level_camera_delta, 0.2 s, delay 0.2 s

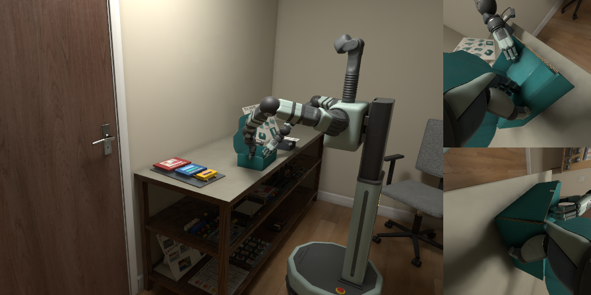R 305 616 1871, -40 84 37, -53 11 -84, 6, tips 13 32 103, 17 49 103, 4 52 103, -10 50 100. L 188 565 1683, -8 100 3, -37 0 -93, 42, tips 13 -16 105, 17 -68 106, 4 -74 105, -10 -75 102. Base. Camera 1413, 1 29 96, 100 -2 0

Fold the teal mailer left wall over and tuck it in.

R502508502501500501494t503514495i500493498m500500500r500498499 L500517503496503502507t499510500i500498499m500504500r500506500 B500500500
